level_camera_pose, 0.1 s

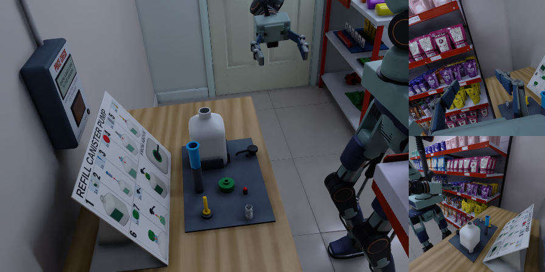R 158 425 878, 4 11 -99, -100 2 -4, 99. Camera 804, -6 60 80, 100 10 0
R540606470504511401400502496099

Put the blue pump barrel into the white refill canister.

R530612466488520403401506513059
